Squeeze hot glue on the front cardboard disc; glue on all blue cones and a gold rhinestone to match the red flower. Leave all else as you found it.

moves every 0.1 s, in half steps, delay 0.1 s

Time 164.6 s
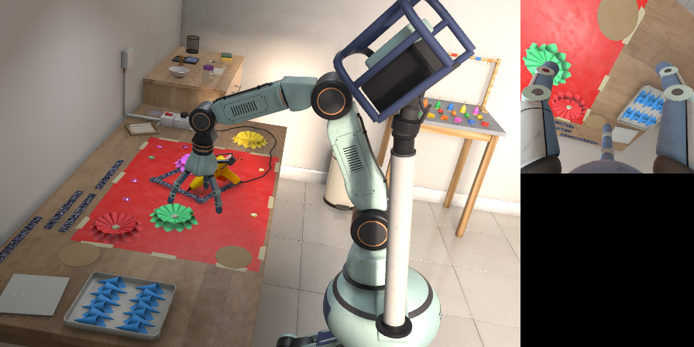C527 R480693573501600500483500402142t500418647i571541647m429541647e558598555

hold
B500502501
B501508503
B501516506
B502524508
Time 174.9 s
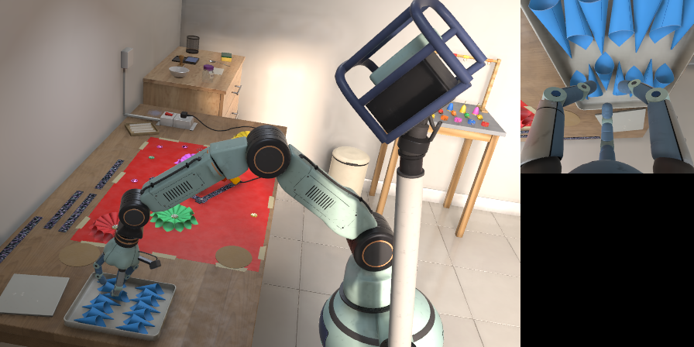C527 R432732515479598504435489424037t500473647i523513647m477513647e520626519

hold
hold
R498514495498494499500
R496526490499492497500
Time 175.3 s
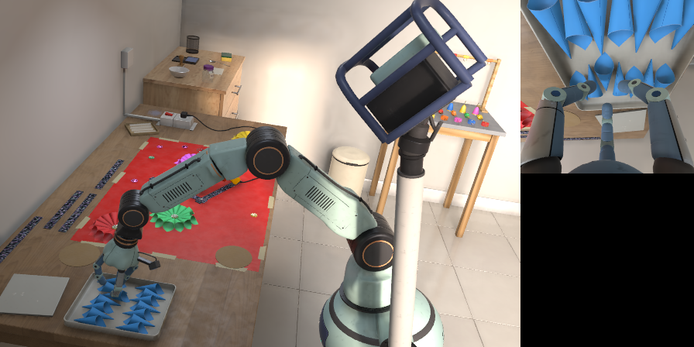C527 R432733515479598503437489423038t500473647i523513647m477513647e519627519

R497526492
R500516494500500500500
R503510497500502500500
R503508497500504500500
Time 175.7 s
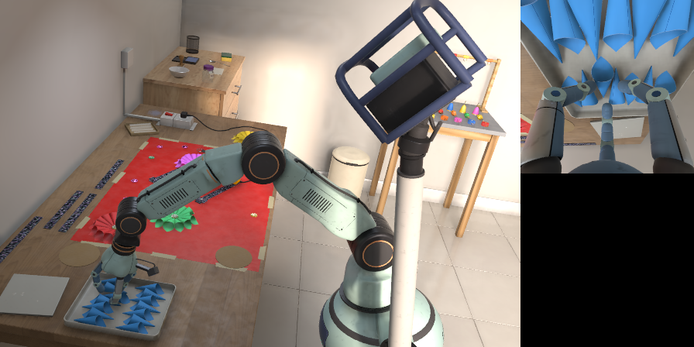C527 R432738513480598503437490423038t500473647i523513647m477513647e518629519

R503506497500504500500
R504504500500504500500
R506504502
R507504503
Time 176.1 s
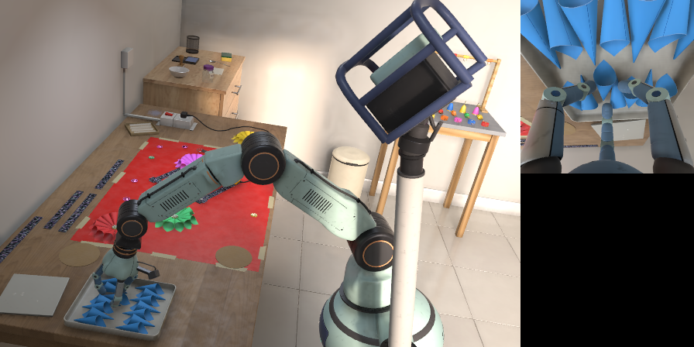C527 R433739513480598503435490424038t500473647i523513647m477513647e518629518

R507504503
R507504503
hold
hold
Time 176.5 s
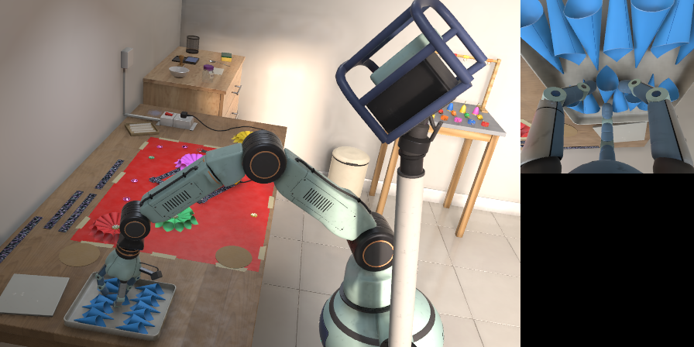C527 R434740514480598503435490424038t500473647i523513647m477513647e518628519

hold
R506498500501504503500
R511498500501508503500
R509500499502506501500
R502500501
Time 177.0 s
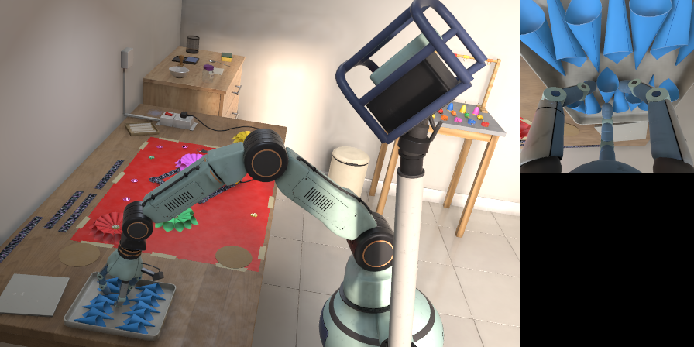C527 R436739514479598505433489427038t500473647i523513647m477513647e519627518

hold
hold
hold
Rt500502501i498499501
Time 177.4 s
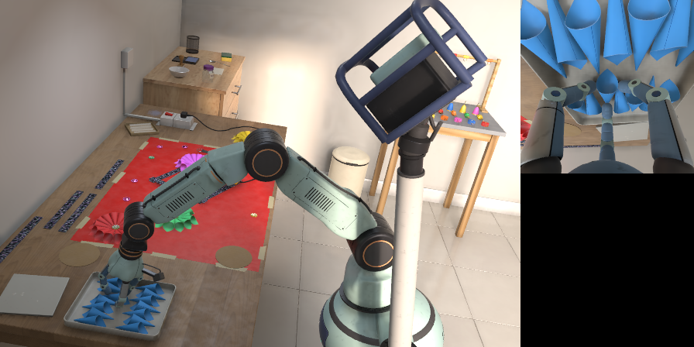C527 R436739514479598505433490427038t500473647i523513647m477513647e519627518

Rt500502500i496498499
Rt500502500
Rt500503500i496498499
Ri497498499
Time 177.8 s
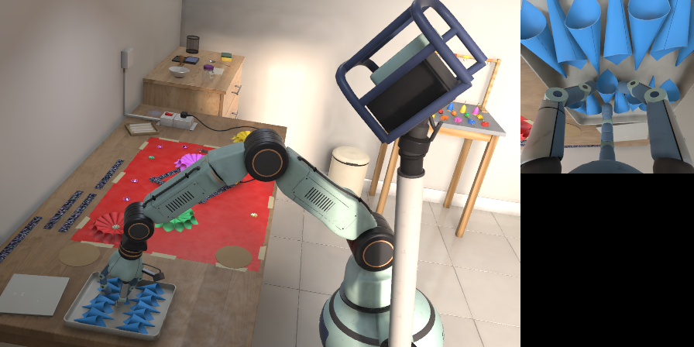C527 R436739514479598505433490427035t500474647i521513647m477513647e519627518

Ri497497499
hold
hold
hold
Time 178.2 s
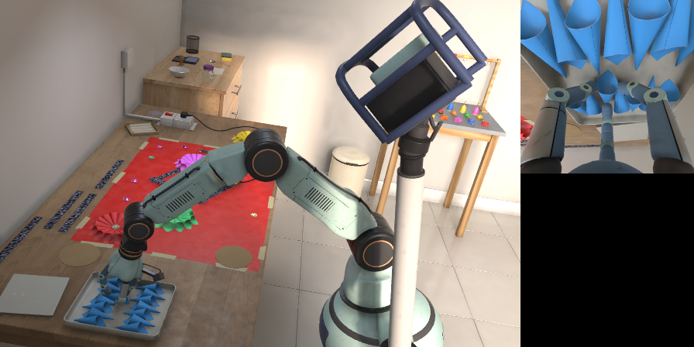C527 R436739514479598505433490427034t500475648i520512647m477513647e519627518

Ri498497499
R500496500
R500486500
R502472501500502500500
R504456501498504499500
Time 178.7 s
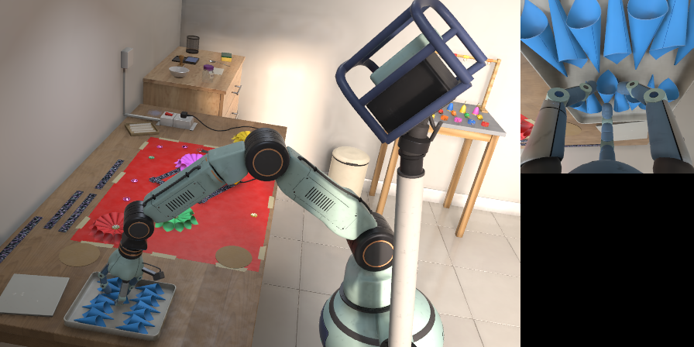C527 R436737514479598505433490427034t500475648i520512647m477513647e520625518

R516450513494522500500
R539452533487552501500
R559462552480578503500
R569480560478590502500
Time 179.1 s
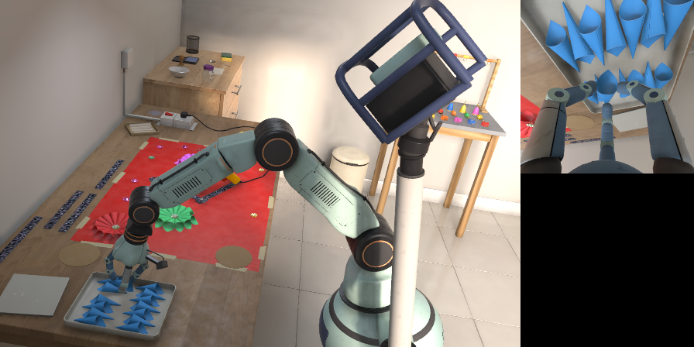C527 R442727519480598504415484449034t500475648i520512647m477513647e529616522

R571494560476598501500
R566500556477598499500
R565500554477598499500
R561500552477598499500
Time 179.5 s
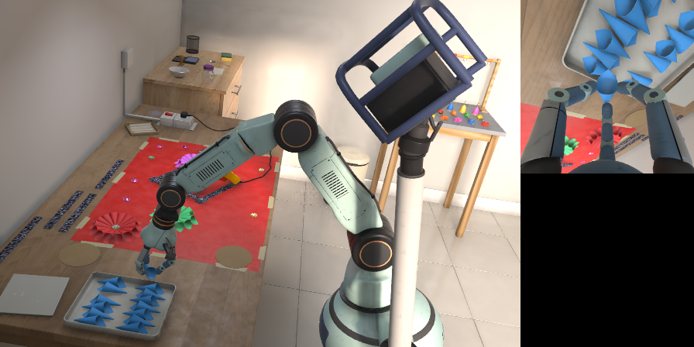C527 R457725531480598501405480522034t500475648i520512647m477513647e538608527

R559500552475598497500
R556500548475598497500
R556500548478598496500
R554500547478598496500
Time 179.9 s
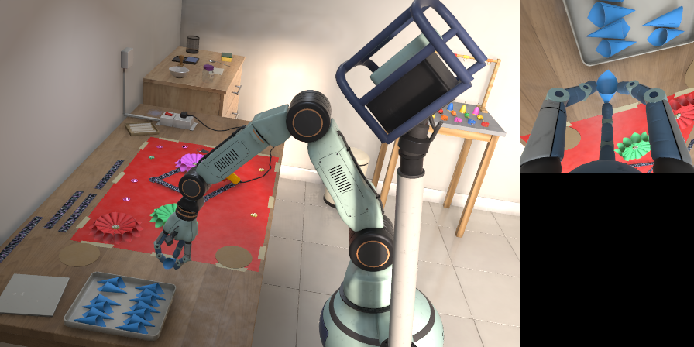C527 R470725542481598498446492584034t500475648i520512647m477513647e545603531

R555502546476598495500
R553500545479596494500
R553500545480598492500
R554500547477600493500
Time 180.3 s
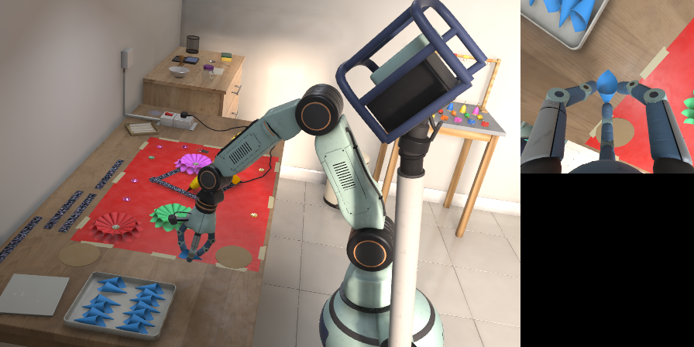C527 R482725552482598495518508598034t500475648i520512647m477513647e550600535

R552502547480598492500
R554500547480598490500
R555500546480596490500
R555500546480596490500
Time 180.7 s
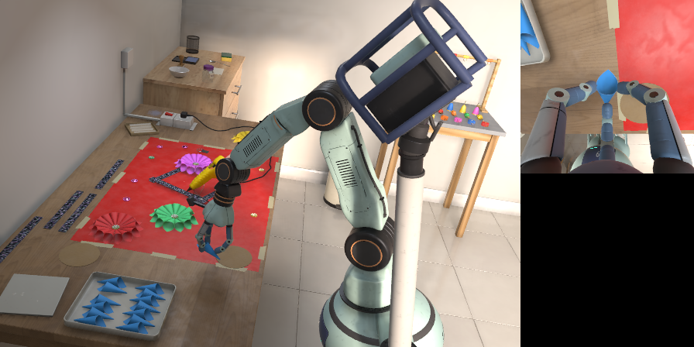C527 R494725562483598492580519557034t500475648i520512647m477513647e555598537

R558502549478600489500
R559500552479600487500
R561500552480598486500
R563500553482598486500
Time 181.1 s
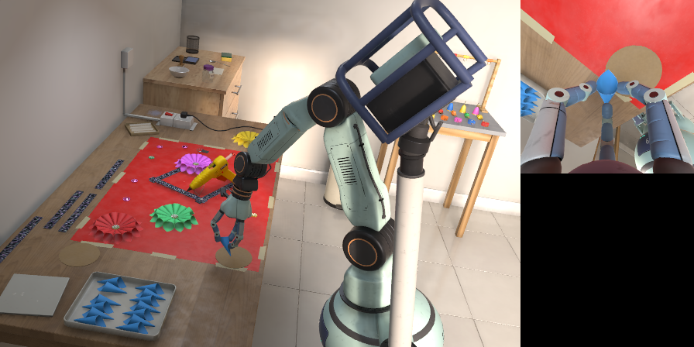C527 R507725573484598488598514483034t500475648i520512647m477513647e558597541

R568506557482598486500
R573512561480598486500
R562528555483590484500
R540550535486576486500
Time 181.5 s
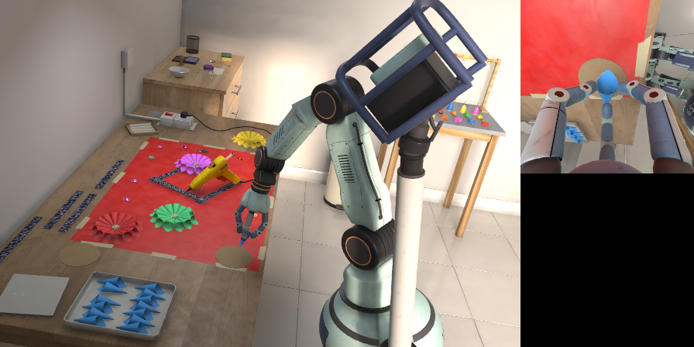C527 R522727586484598485560498420034t500475648i520512647m477513647e560599549

R520552519491554490500
R510536508496526494500
R504516501499508497500
hold
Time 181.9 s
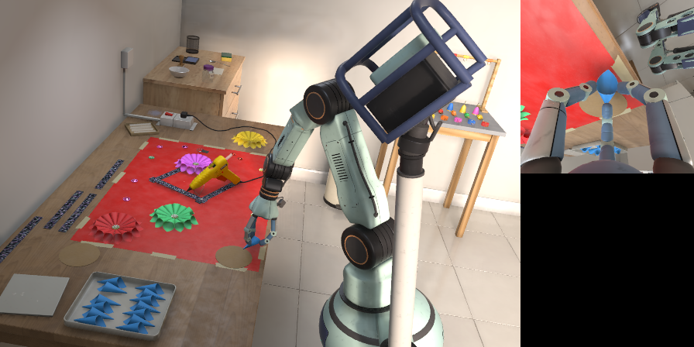C527 R526736589485598484530489405034t500475648i520512647m477513647e556602555

hold
hold
R496508500
R496516500
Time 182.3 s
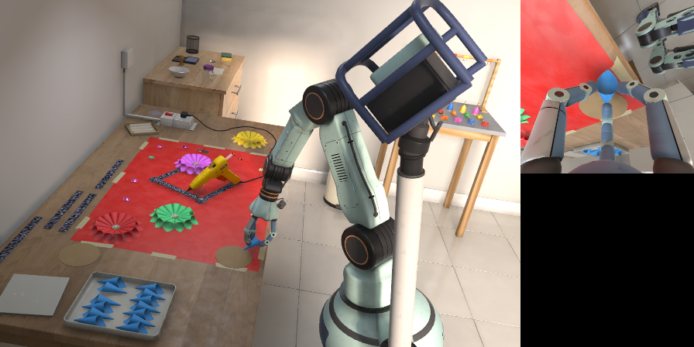C527 R526737589485598485530490405034t500475648i520512647m477513647e556603555

R496518500500498500500
R497516501
hold
hold
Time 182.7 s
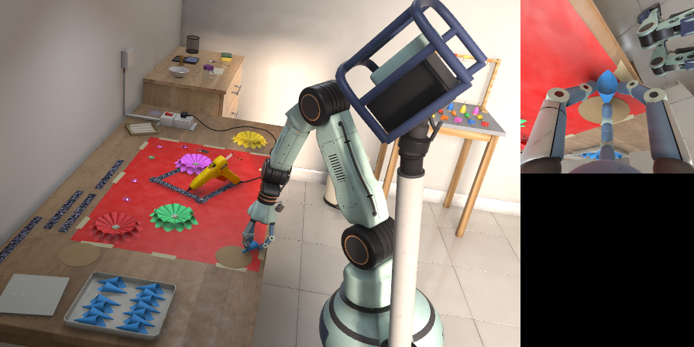C527 R525740589486598484531489406033t500476648i519511646m477513647e554605557

hold
hold
Rt500496499i506504501
Rt500495499
Rt500496499
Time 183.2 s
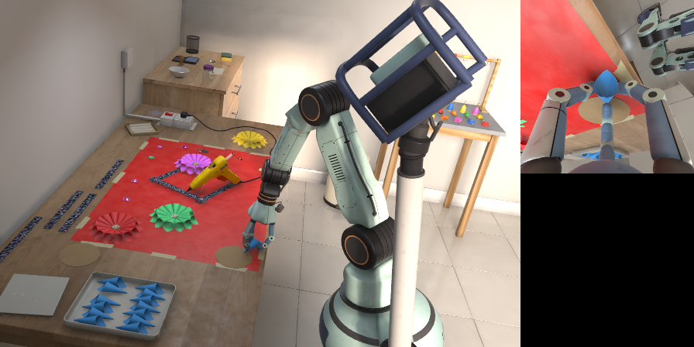C527 R525740589486598484531490406034t500475647i521512646m477513647e554605557

Rt500499500i502501500
R500490500
R501476498i499500500
R501466498
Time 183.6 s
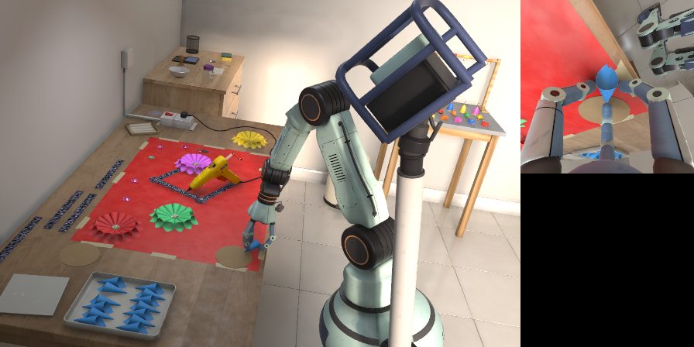C527 R525738589485598484531490406039t500473647i524514647m477513647e556603556

R500464500
R499478502
R500492500
hold
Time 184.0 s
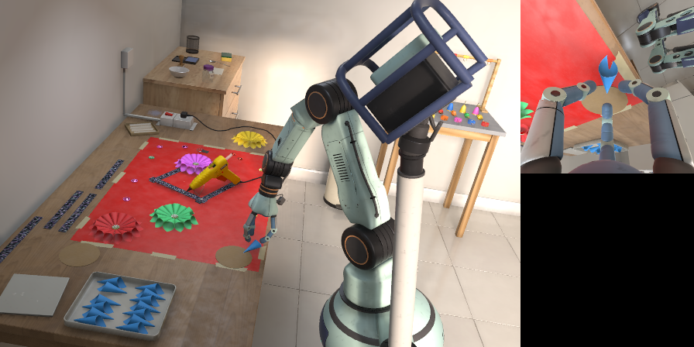C527 R525733589485598485531490406038t500473647i523514647m477513647e558601553

hold
R498492499502496501500t500507500i494496500m505497500
R491480494503486503500t500513500i489493500m511494500
R470470479508460507500t500513500i489493500
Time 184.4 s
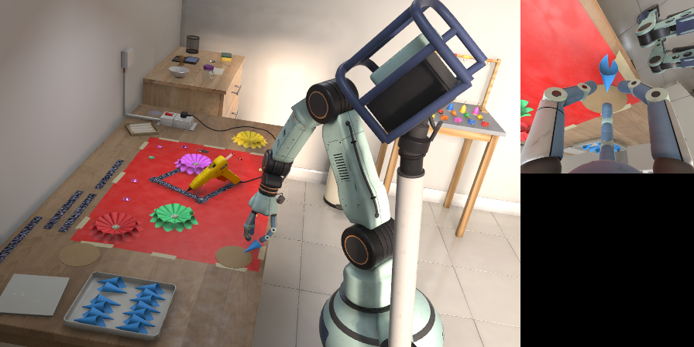C527 R525730589485598485536491407029t500478647i519511647m480511647e559600551

R443466464513430511500t500503499i497498499m503498499
R427476456517410516500t500506497i492495496m507496496
R426490453519404518500t500502499i497499499m502499499
R428496454520402519500t500506499i493496498m506497498
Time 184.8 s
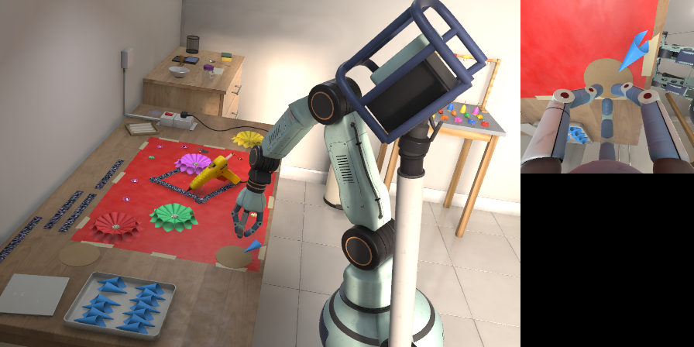C527 R511726580484598487583507445010t500487645i511506645m488507645e558598544

R431498457521402517500t500507498i492496496m508496497
R436500460522402515500t500507497i491495495m509495496
R436500460524400516500t500497501i504502502m498501502
R439500463524402516500t500495502
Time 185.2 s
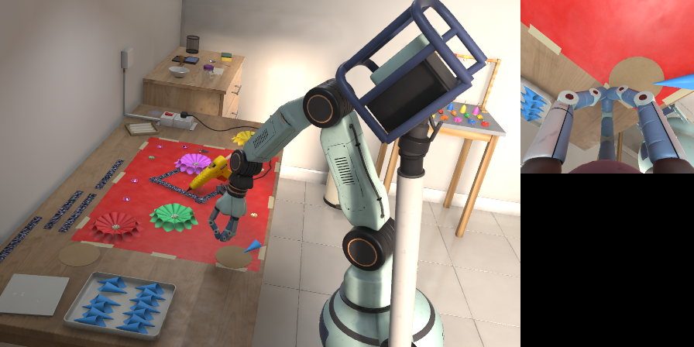C527 R496725571481598490596521518001t500491644i506504643m493504644e554599541

R439500463525400514500i505503503m496502503
R441500464525400512500
R445500465525404512500
R445498465525404512500
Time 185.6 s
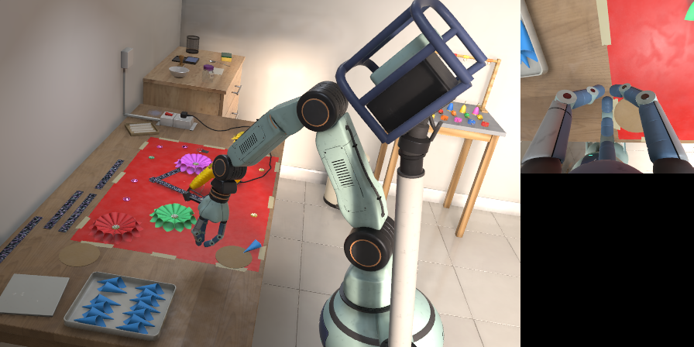C527 R483725563478597493554518582010t500487646i511506646m489506646e550601538

R445498465526402510500
R443500464528400511500
R443502464528402511500
R445500465529404509500
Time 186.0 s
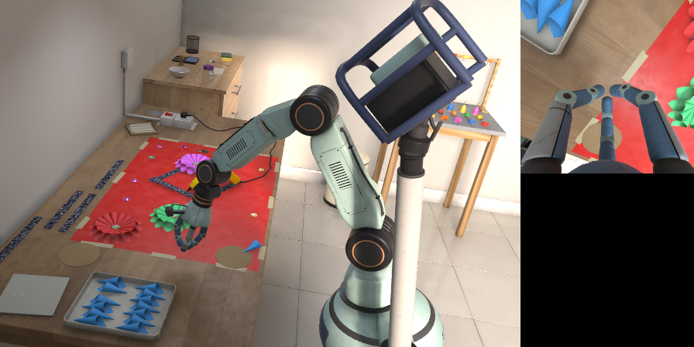C527 R471725556474597495482500598010t500487646i511507646m489506646e545604536

R444500463531402508500
R444498463531404508500
R441500464532402506500
R439500463532402506500
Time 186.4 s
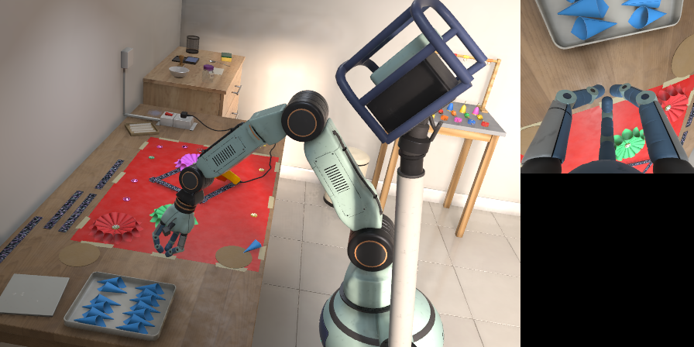C527 R458725548472596498421478558010t500487646i511507646m489506646e539607533

R438500460535404505500
R436498460535406505500
R433500458535404505500
R428504454535404503500
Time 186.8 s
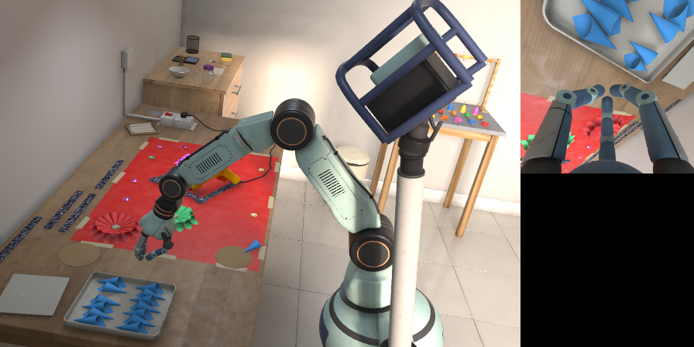C527 R443725539469595501406470484010t500487646i511507646m489506646e532613530

R426508453536406501500
R431522457533414503500
R441534464529426503500
R464530477519454501500
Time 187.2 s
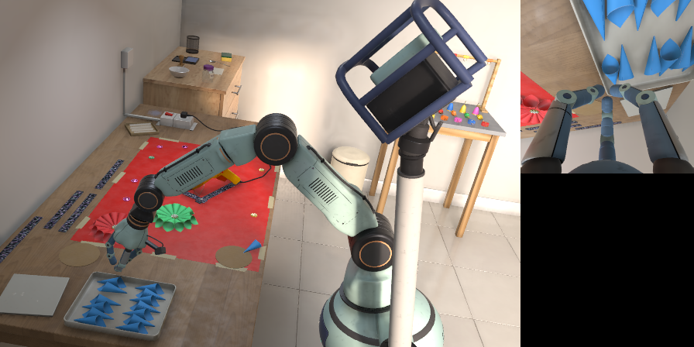C527 R429730530467594504437481425010t500487646i511507646m489506646e522623526

R488520493508480501500
R500510500
hold
hold
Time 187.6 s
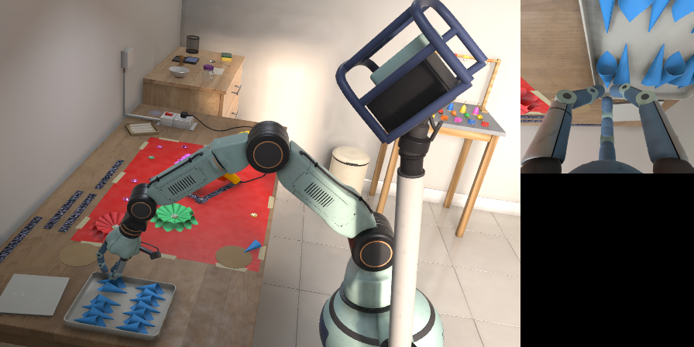C527 R427733529466594504444483419010t500487646i511507646m489506646e521625525

hold
R502512501498498499500
R504524501
R508518501
R513506499
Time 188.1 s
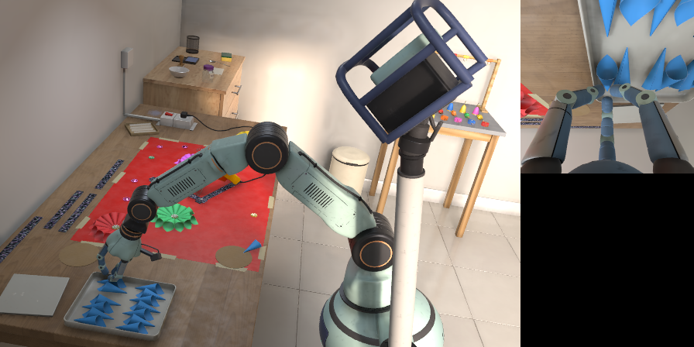C527 R427736529466594503445483418010t500487646i511507646m489506646e520626526

R518500498
R520500497
R522500498
R524500499
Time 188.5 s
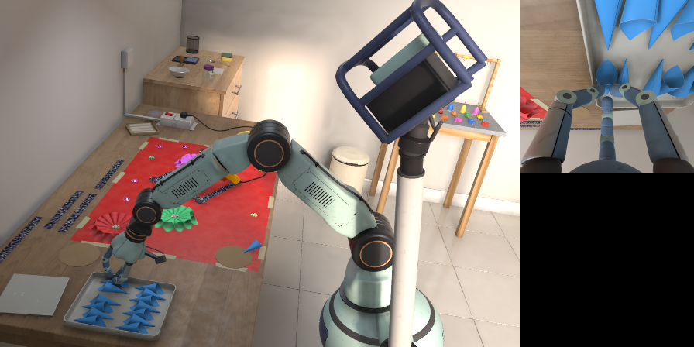C527 R432736529466594503445483418010t500487646i511507646m489506646e522623526

R518500498
R513500499
R507500499500498500500
hold
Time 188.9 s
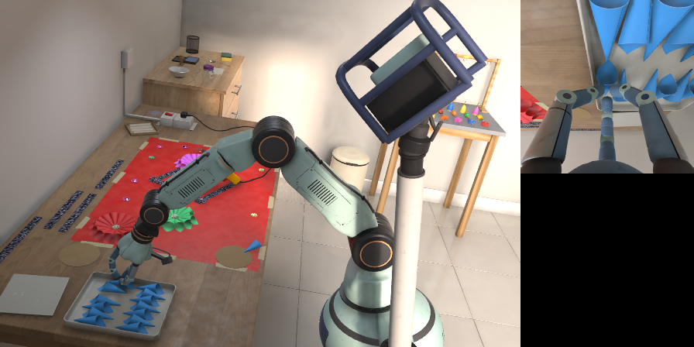C527 R435736529466594503445483418010t500487646i511507646m489506646e524621526

hold
hold
hold
R500494500t500493500i506503500m494504500
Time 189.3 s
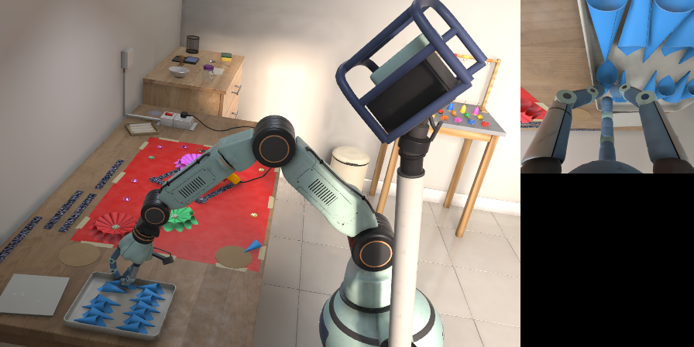C527 R435736528466594503446483418010t500487646i511507646m489506646e524621526

R496488499499500497500t500486500i512507500m488507500
R476480490499500487500
R455480482499500476500
R445490476497500469500
